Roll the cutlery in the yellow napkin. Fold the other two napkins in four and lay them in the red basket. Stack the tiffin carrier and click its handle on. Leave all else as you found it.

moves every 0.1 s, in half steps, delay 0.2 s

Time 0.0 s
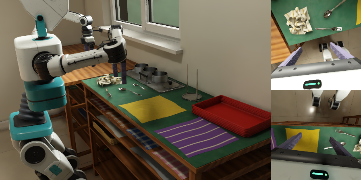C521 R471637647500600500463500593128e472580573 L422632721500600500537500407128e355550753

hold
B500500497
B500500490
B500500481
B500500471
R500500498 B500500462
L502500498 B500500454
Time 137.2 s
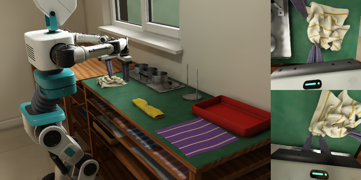C521 R475674751500600500452500588030e462598677 L447675779512598484420500440002e365601801

R493512496
R493508494
R495504497
R496502499
hold
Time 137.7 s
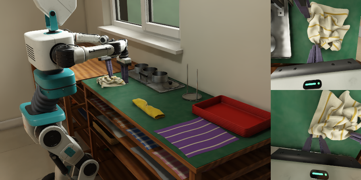C521 R473677750501600500452500588030e463600676 L447675779512598484420500440002e365601801

hold
hold
R500502500
R500506500
R500510500
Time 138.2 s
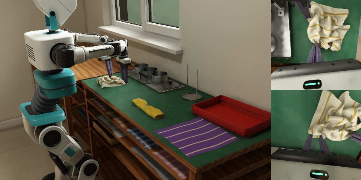C521 R473677750501600500452500588030e463600676 L447675779512598484420500440002e365601801

R500512500
hold
hold
hold
R500510500
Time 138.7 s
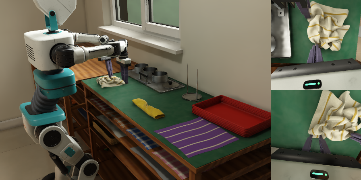C521 R473677750500600500452500588030e463600676 L447675779512598484420500440002e365601801

hold
hold
R500508500500500500493
hold
R500510500
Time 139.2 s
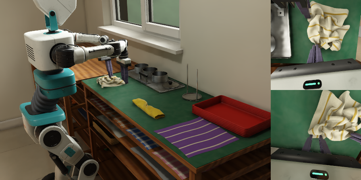C521 R473677750500600500452500588030e463600676 L447675779512598484420500440002e365601801

R500510500500500500504
hold
hold
R500510500500500500495
hold
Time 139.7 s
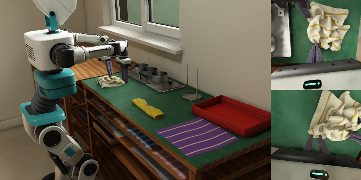C521 R473677750500600500452500588024e463600676 L447675779512598484420500440002e365601801

hold
hold
R500508498500500500493
hold
R500510500
